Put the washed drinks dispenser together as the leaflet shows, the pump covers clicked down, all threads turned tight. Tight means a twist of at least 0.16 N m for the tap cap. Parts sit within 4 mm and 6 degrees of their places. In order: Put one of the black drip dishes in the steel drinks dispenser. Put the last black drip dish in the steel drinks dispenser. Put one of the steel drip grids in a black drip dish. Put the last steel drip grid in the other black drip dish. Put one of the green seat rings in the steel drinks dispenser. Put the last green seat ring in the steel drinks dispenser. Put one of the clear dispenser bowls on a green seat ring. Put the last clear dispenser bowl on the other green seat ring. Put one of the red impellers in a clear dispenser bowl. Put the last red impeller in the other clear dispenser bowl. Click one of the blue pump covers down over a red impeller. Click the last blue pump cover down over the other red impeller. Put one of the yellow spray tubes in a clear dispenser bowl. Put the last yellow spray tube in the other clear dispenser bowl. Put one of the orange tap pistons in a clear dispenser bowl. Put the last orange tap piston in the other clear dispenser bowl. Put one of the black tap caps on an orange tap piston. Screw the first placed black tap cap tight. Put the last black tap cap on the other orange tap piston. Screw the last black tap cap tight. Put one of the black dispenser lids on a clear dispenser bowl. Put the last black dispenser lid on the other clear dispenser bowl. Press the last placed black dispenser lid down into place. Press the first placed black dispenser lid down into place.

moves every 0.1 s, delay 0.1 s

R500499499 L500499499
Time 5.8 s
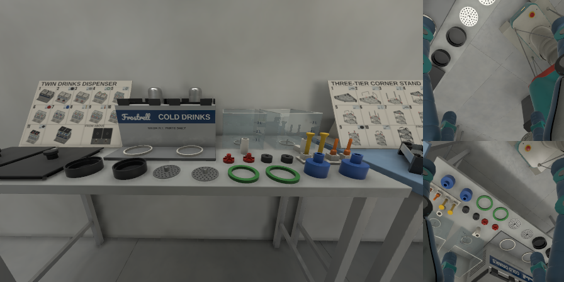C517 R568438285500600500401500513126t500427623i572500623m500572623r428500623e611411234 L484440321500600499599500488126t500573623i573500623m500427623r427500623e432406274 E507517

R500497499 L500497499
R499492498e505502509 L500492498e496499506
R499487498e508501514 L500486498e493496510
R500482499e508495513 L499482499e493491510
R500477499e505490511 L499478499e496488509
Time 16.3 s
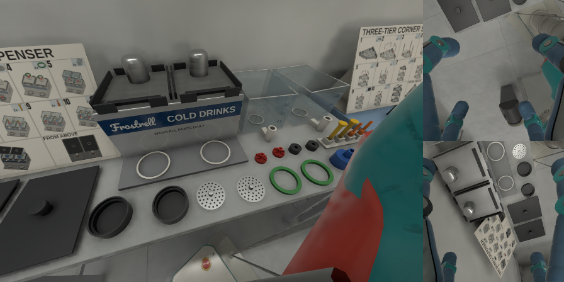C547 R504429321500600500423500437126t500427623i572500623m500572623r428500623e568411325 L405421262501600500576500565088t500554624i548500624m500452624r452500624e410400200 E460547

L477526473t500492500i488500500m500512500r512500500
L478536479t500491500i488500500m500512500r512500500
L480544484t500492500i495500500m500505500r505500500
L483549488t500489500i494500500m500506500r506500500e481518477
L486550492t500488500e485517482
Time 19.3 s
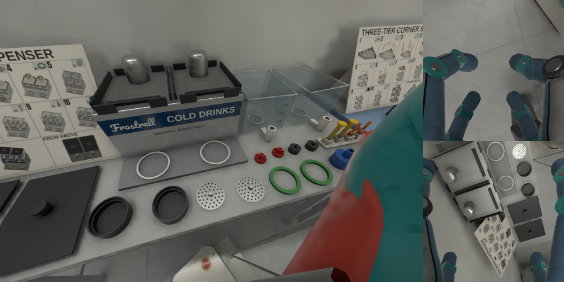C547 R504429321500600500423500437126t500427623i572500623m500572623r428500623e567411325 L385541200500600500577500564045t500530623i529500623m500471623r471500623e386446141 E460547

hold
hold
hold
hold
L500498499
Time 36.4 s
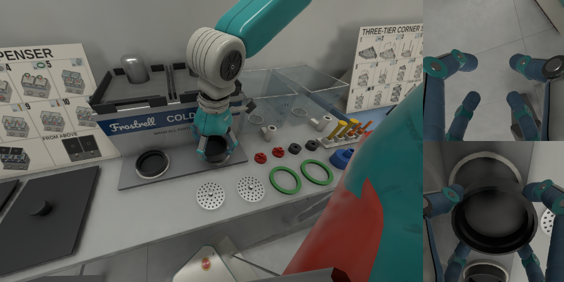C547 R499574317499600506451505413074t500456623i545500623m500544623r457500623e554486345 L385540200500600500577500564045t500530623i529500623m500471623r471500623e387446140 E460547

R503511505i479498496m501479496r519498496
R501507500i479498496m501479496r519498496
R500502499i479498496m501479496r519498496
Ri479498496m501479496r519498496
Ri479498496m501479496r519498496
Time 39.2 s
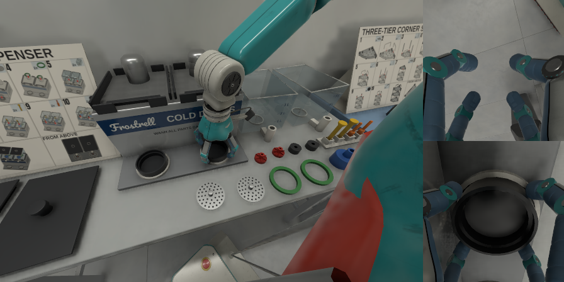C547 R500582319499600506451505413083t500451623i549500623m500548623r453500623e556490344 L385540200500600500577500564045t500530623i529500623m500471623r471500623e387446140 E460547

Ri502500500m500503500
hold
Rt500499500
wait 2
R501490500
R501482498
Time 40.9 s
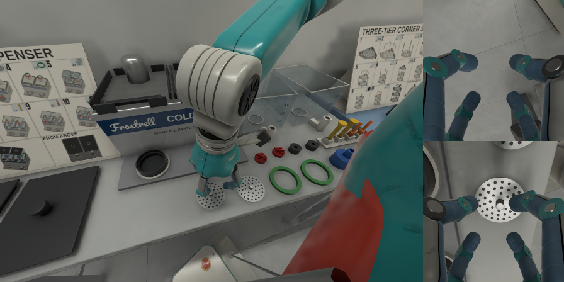C547 R499574289499600504449503414040t500473623i528500623m500527624r473500624e545497341 L385540200500600500577500564045t500530623i529500623m500471623r471500623e387446140 E460547

R499511497t500509496i487500495m500487495r513500495
R500503499t500502499i497500499m500497499r503500499
Rt500507498i490500497m500490497r510500497
Rt500510496i486500494m500486494r514500494
R500500500t500499502i502500502m500503502r497500502
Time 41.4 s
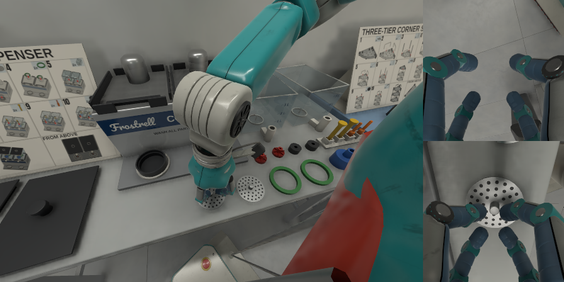C547 R498579288499600504449503414019t500483621i515500621m500515621r485500621e543502338 L385540200500600500577500564045t500530623i529500623m500471623r471500623e387446140 E460547

R500507500500499501500t500500501i499500501m500499501r501500501
R500514500t500493503i509500504m500510504r491500504
R499516501i506500502m500506502r494500502
R499515501
R500509500499499500500t500499501i503500501
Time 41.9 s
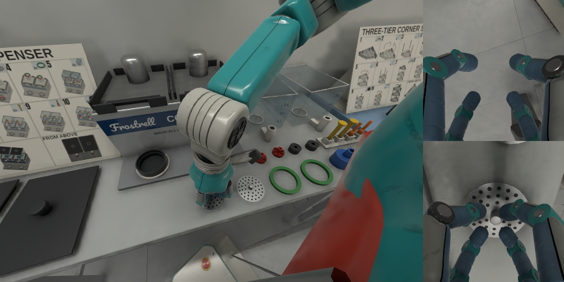C547 R497585289498600504450502413024t500481622i518500622m500518622r482500622e543504337 L385540200500600500577500564045t500530623i529500623m500471623r471500623e387446140 E460547

hold
R500499500500500500500
Rt500504500i497500500m500497500r503500500
Rt500505500i496500500m500496500r504500500
Rt500505500i496500500m500496500r504500500
Rt500505500i496500500m500496500r504500500
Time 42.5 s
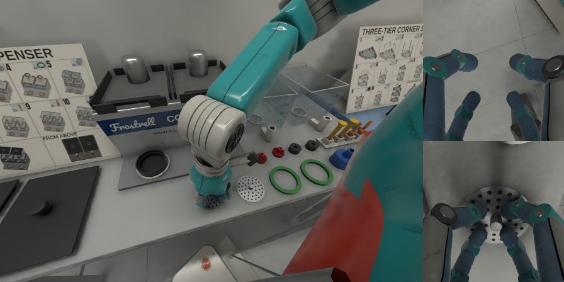C547 R497587289499600503451502413021t500483623i518500623m500518623r482500623e543506337 L385540200500600500577500564045t500530623i529500623m500471623r471500623e387446140 E460547

Rt500505500i495500500m500496500r504500500
Rt500505500m500495500r505500500
Rt500505500i495500500m500495500r505500500
Rt500505500i499500500m500500499r505500500
Rt500500499m500501500r505500500
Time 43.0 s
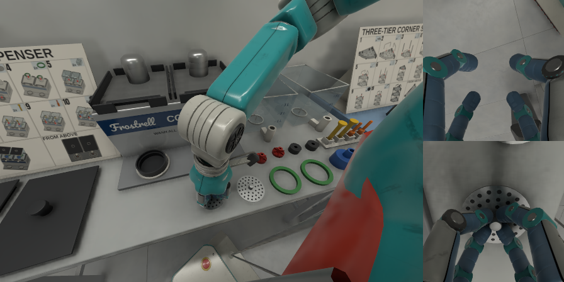C547 R497586289498600503451502413009t500490624i513500623m500513624r488500623e543506337 L385540200500600500577500564045t500530623i529500623m500471623r471500623e387446140 E460547

Rt500502499i498500499m500498499r502500500
Rt500507496i490500495m500489495r507500495
Rt500512494i483500491m500482491r514500491
hold
Ri485500492m500484492
hold
Rm500484491
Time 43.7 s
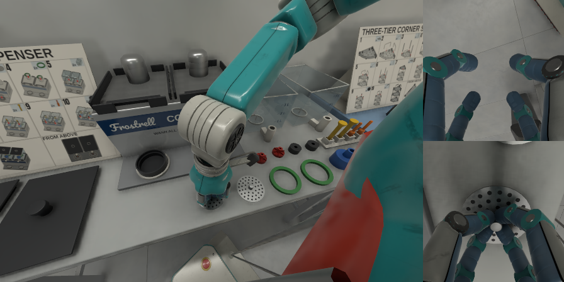C547 R497587289499600503451502413007t500492623i511500623m500512623r491500623e543506337 L385540200500600500577500564045t500530623i529500623m500471623r471500623e387446140 E460547

Rt500511494i484500492m500483491r514500492
R500497500i484500491r515500491
R498491500i483500490m500482490
R495485502
R486478507t500512493e489483506
R476474512i482501489m500480489r516501490
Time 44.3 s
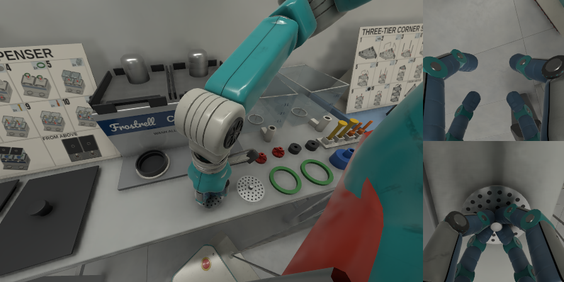C547 R496583289498600503451502413006t500492623i511500623m500512623r491500623e543504337 L385540200500600500577500564045t500530623i529500623m500471623r471500623e387446140 E460547

R468473516t500513492i480501488m500479487r518501488
R463476518i480501488
R459482520i480501488r518501489
R456488520501500500500i480501488r517501489
R456495520
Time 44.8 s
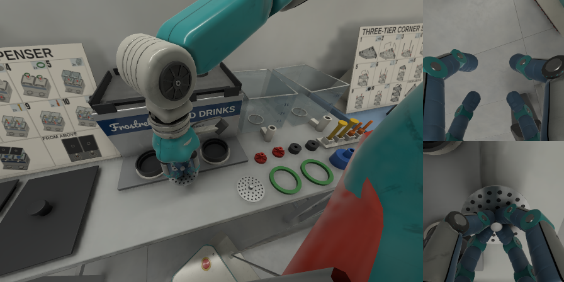C547 R479571298499600503451502413006t500493623i511500623m500512623r492500622e533493339 L385540200500600500577500564045t500530623i529500623m500471623r471500623e387446140 E460547

R458500520
R465503517
R473505513
R485508507
R495510502
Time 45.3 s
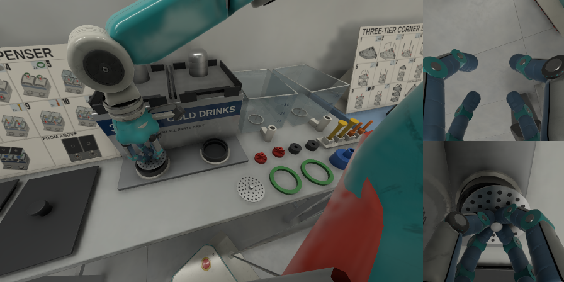C547 R458572307499600503451502413006t500493623i511500623m500512623r492500622e520494333 L385540200500600500577500564045t500530623i529500623m500471623r471500623e387446140 E460547

R500507500
hold
hold
R501499499
Ri480501487m501479487r517501489
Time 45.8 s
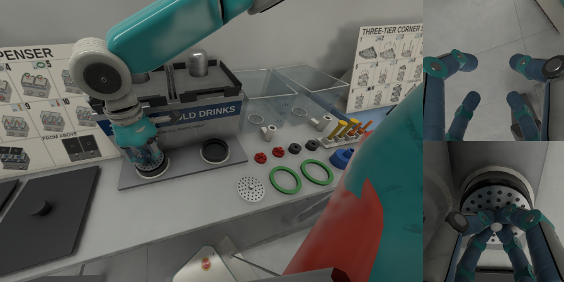C547 R457575308499600503451502413006t500493623i511500623m500512623r492500622e520495332 L385540200500600500577500564045t500530623i529500623m500471623r471500623e387446140 E460547

R501501500i480501487m501479487r517501489
R500503500i480501487m501479487r517501489
R500504499i480501487m501479487r517501489
R500504499i480501487m501479487r517501489
R501504500i480501487m501479487r517501489
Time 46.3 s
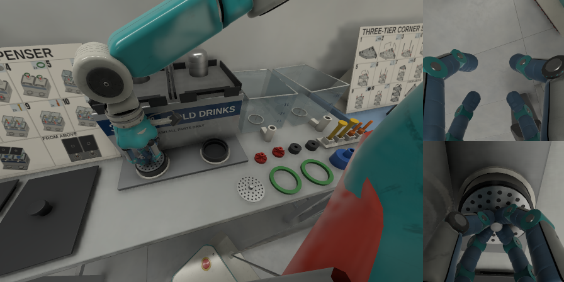C547 R457577308499600503451502413006t500493623i511500623m500512623r492500622e520496332 L385540200500600500577500564045t500530623i529500623m500471623r471500623e387446140 E460547

R501504500i480501487m501479487r517501489
R500504500i480502487m501479487r517502489
R500504499i480502488m501479487r517502489
R500498499i480502488m501479487r517502489
Ri480502488m501479488r517502489
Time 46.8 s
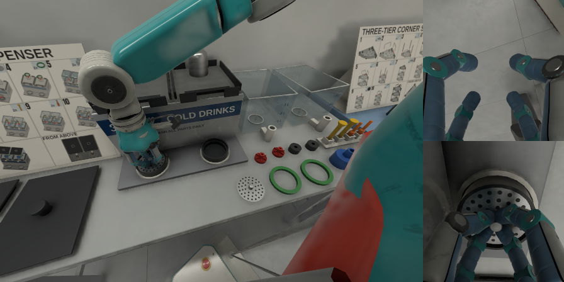C547 R457579308499600503450502413006t500492623i511500623m500512623r491500622e520497331 L385540200500600500577500564045t500530623i529500623m500471623r471500623e387446140 E460547

R500499500i480502488m501479488r517502489
Ri480502487m501479487r517502489
Ri480502488m501479487r517502489
Ri480502488m501479487r517502489
Ri480502488m502479487r517502489
Rt500512493i482502489m501481489r516502490
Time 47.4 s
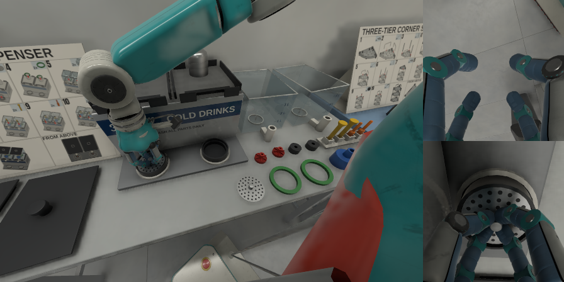C547 R457579308499600503451502413006t500493623i511500623m500512623r491500622e520497331 L385540200500600500577500564045t500530623i529500623m500471623r471500623e387446140 E460547

R501499499t500505497i491501496m501491496r507501496
Rt500499500i501500500m500501500r499500500
Rt500498500i502500500m500502500r498500500
Rt500497500i503500500m500503500r498500500
Rt500497500i504500500m500504500r497500500
Rt500493500i507500500m500507500r494500500
Ri507500500m500507500
Ri507500500m500507500
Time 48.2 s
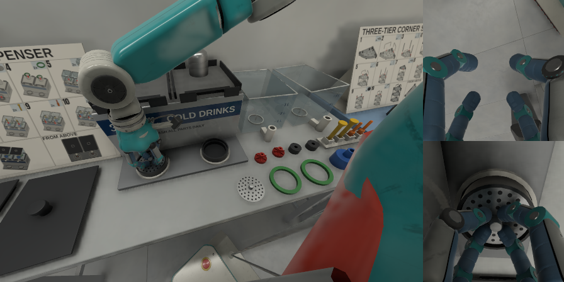C547 R457579308499600503451502413016t500487623i515500623m500516623r487500623e520497331 L385540200500600500577500564045t500530623i529500623m500471623r471500623e387446140 E460547

Rt500498500i505500500
Rr498500500
hold
Ri498500501m500498501
Ri497500501m500496501
Ri497500500m500496500
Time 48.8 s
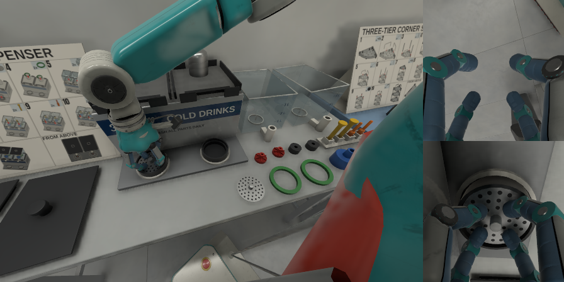C547 R457579308499600503451502413026t500483623i521500623m500522623r482500623e520497331 L385540200500600500577500564045t500530623i529500623m500471623r471500623e387446140 E460547

Ri497500500
R500494500m500497500
R501485500m500498500
R506482499m500499500
R515486496t500498500i501500500m500501500r499500500
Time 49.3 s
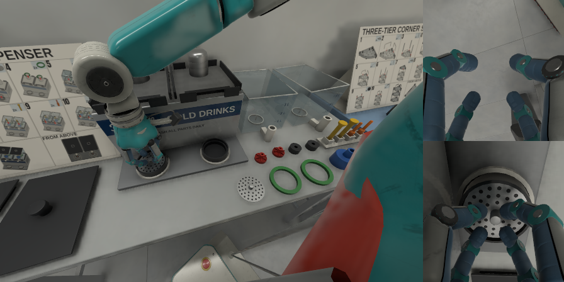C547 R458575308499600503451502413022t500482623i518500623m500517623r482500623e520496332 L385540200500600500577500564045t500530623i529500623m500471623r471500623e387446140 E460547

R527490493i502500500m500502500r498500500
R540493490
R548497488
R551501487m500501500
R551506488
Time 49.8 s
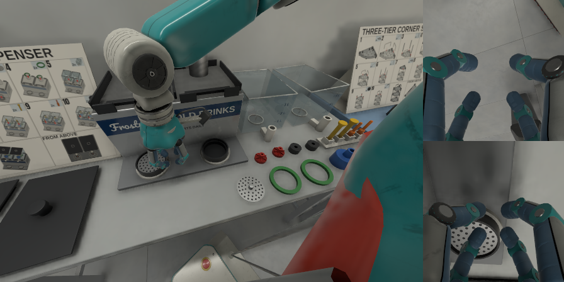C547 R479572302498600504451502413025t500481623i519500623m500519623r480500623e536494340 L385540200500600500577500564045t500530623i529500623m500471623r471500623e387446140 E460547

R550511489
R550511488
R551507488
R551502488
R550498488
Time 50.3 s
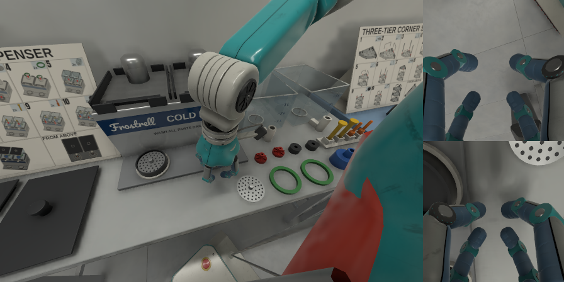C547 R503577297498600504451503413026t500481623i519500623m500520623r480500623e551497342 L385540200500600500577500564045t500530623i529500623m500471623r471500623e387446140 E460547

R546497489499501499500e532497501
R540497491e528496500
R527501494
R514506496
R505506498
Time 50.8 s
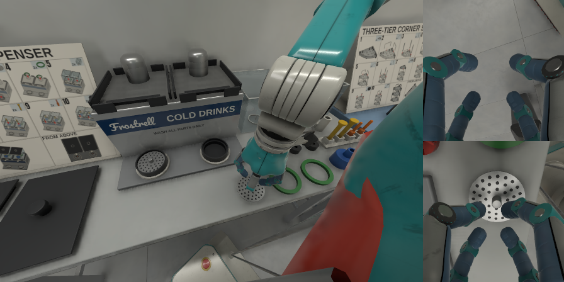C547 R523577293499600503450502414026t500481623i519500623m500520623r480500623e567496342 L385540200500600500577500564045t500530623i529500623m500471623r471500623e387446140 E460547

hold
R500500500
hold
hold
hold
R499506500
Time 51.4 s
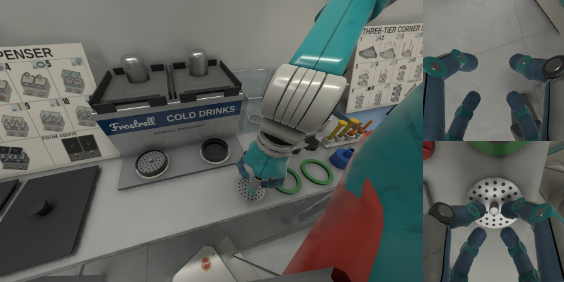C547 R524579293499600503450502413026t500481623i519500623m500520623r480500623e568497342 L385540200500600500577500564045t500530623i529500623m500471623r471500623e387446140 E460547

R498514501
R499517501
R500515500
R500509499
hold
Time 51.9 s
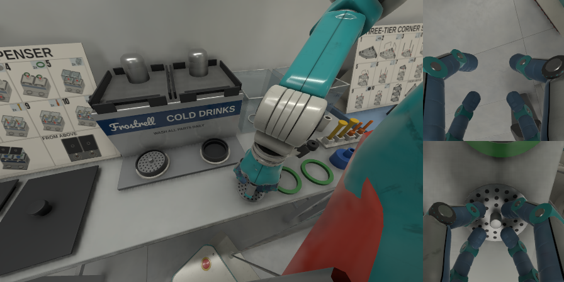C547 R523586293499600503450502413026t500481623i519500623m500520623r480500623e567501340 L385540200500600500577500564045t500530623i529500623m500471623r471500623e387446140 E460547

R501499500
Rt500505500i496500500m500496500r503500500
Ri495500500m500495500r504500500
Rt500506500i495500500m500495500r504500500
Rt500506500i494500500m500494500r505500500
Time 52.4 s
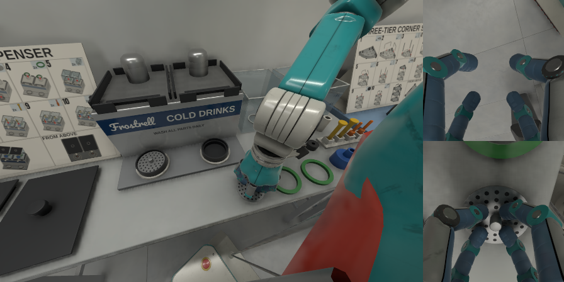C547 R523586293499600503450502413018t500485623i516500623m500516623r483500623e568501340 L385540200500600500577500564045t500530623i529500623m500471623r471500623e387446140 E460547

Rt500506500i494500500m500494500r505500500
Rt500506500i494500500m500494500r505500500
Rm500498499r505500500
Rt500500499i499500499m500499499r505500500
Rr505500500
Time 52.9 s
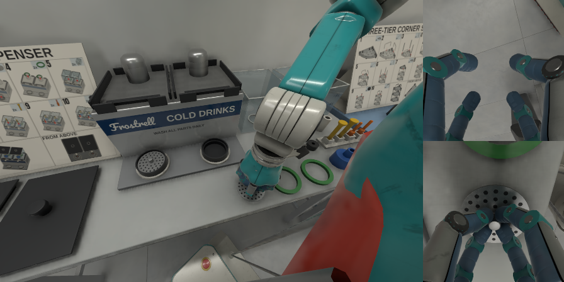C547 R523586293499600503450502414009t500490625i511500625m500513624r489500623e568501340 L385540200500600500577500564045t500530623i529500623m500471623r471500623e387446140 E460547

Rt500508496i490500495m500490495r507500496
Rt500513494i482500491m500483491r512500492
Rt500513494m500483491r513500491
hold
Rt500511494
Rm500483491
Ri484500491
hold
R500498500
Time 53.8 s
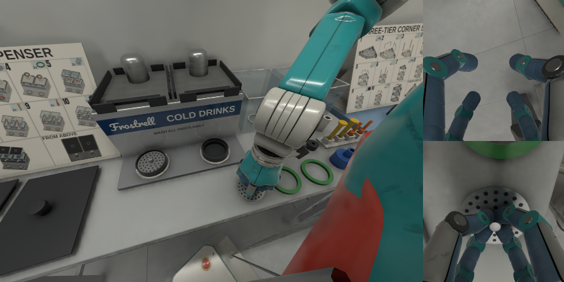C547 R523586293499600503450502413007t500492624i510500624m500512624r490500623e567501340 L385540200500600500577500564045t500530623i529500623m500471623r471500623e387446140 E460547

R499490502
R496481505
R490472512
R484467520
R477468527
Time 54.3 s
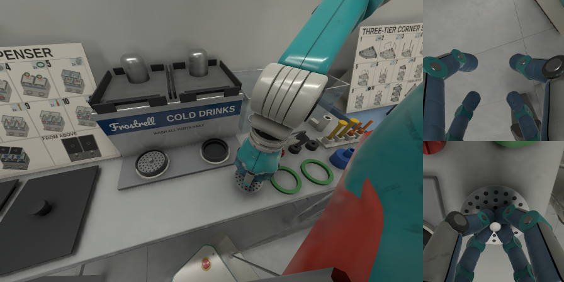C547 R520577297499600503450502413007t500492624i510500624m500512624r490500623e567496342 L385540200500600500577500564045t500530623i529500623m500471623r471500623e387446140 E460547

R472473530t500512493i482501489m501481489r515501491
R469484534501499500500t500513493i480501488m501479488r517501490
R469496536t500514491i478501486m501477486r518501488
R473505532i478501486r518501488
R480510525t500510494i484501491m501484491r513501492
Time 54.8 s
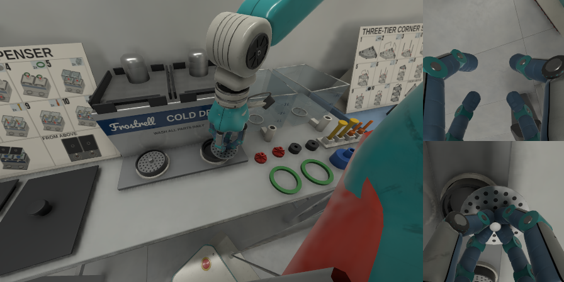C547 R505569314499600504451503413006t500492623i510500624m500512624r491500622e562483346 L385540200500600500577500564045t500530623i529500623m500471623r471500623e387446140 E460547

R489512515t500510495i484501491r513501493
R496513505i484501491r513501493
R500508500i484501491m501483491r513501493
Ri484501491m501483491r513501492
R500499500i484501491m501483491r513501492
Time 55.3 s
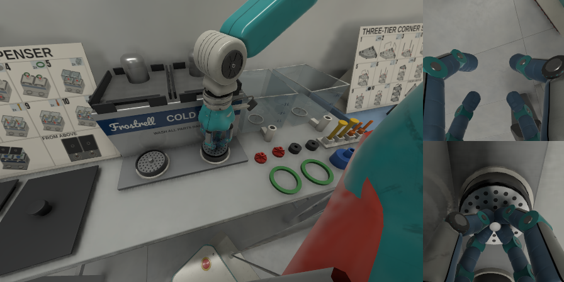C547 R501575319499600504451503413007t500492624i510500624m500512624r490500623e558486346 L385540200500600500577500564045t500530623i529500623m500471623r471500623e387446140 E460547

Ri484501491m501483491r513501492
Ri484501491m501483491r513501492
R501501499i484501490m501483490r513501492
R501503499i484501490m501483490r513501492
R500504499i484502491m501483491r513502493e497500500
R500504499i484502491m501483491r513502492
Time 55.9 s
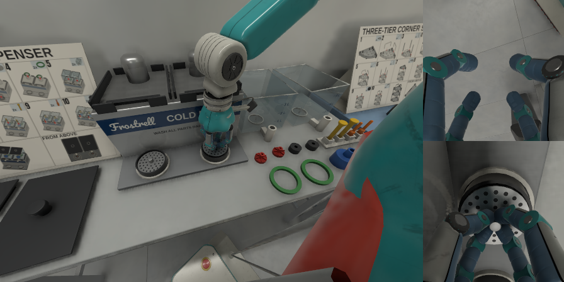C547 R501576319499600504451503413006t500492624i510500624m500512624r490500623e558487345 L385540200500600500577500564045t500530623i529500623m500471623r471500623e387446140 E460547

R500504500i484502491m501483491r513502492
R501504499i484502491m501483491r513502492
R500504500i484502491m501483490r513502492
R500503500i484502491m501483490r513502492
R500499500i483502491m501483491r514502492
